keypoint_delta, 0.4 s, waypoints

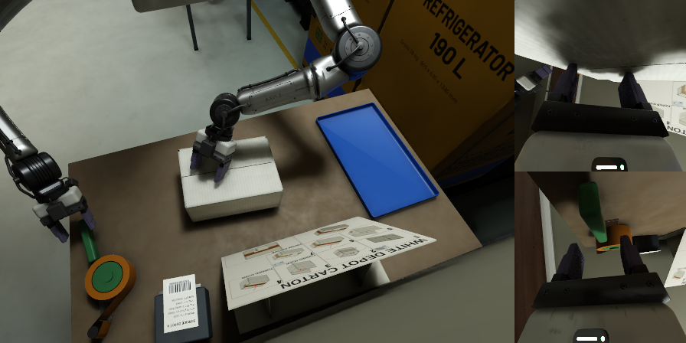R -452 727 231, 32 76 -56, 87 1 49, 60. L -120 670 380, -31 78 -54, 87 1 -50, 67. Base. Camera 808, 2 87 49, 100 -2 0

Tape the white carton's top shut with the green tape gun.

R512529473503508509503501508 L500507500496500503505500500 B500500500
